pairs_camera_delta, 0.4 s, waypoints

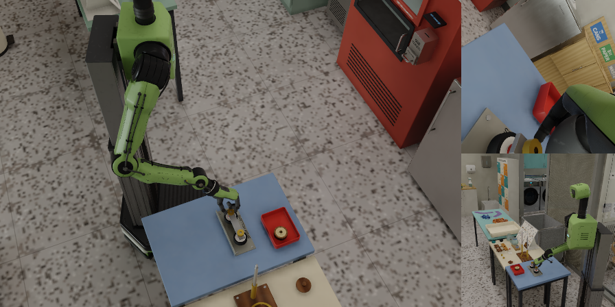R -1 228 2036, 12 85 51, 96 -23 16, 14, tips 15 27 124, 15 68 125, 6 43 74, -10 40 66. Base. Camera 1882, 0 -57 -82

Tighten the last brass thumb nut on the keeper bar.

position x=+1 y=+1 z=+0 rotation rx=+0.3 ry=-0.1 rz=+0.1 grip=-14 thumb thumb_x=+1 thumb_y=+16 thumb_z=-4 index index_x=+2 index_y=-16 index_z=-4 middle middle_x=+0 middle_y=+0 middle_z=-3 ring ring_x=+0 ring_y=+0 ring_z=-3 | base forward=+0 left=+0 turn_left=+0.0
